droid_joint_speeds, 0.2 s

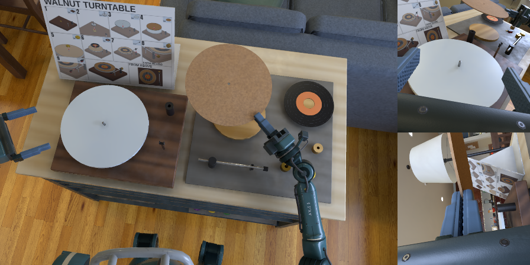R joints 28 43 -17 97 -60 31 26, 590 -210 155, 67 73 13, 10 9 -99, 2. L joints 63 99 -57 96 -15 59 -74, 440 398 237, 55 -80 -24, -82 -57 0, 108. Torso joints 335. Base. Camera 195 -79 1137, 31 4 -95, 14 -99 0

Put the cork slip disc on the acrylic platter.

[0.00, 0.25, -0.61, 0.70, -0.54, -1.13, 0.78, 0.96, 0.00, 0.00, 0.00, 0.00, 0.00, 0.00, 0.00, 0.02, 0.000, 0.000, 0.000, 0.00]
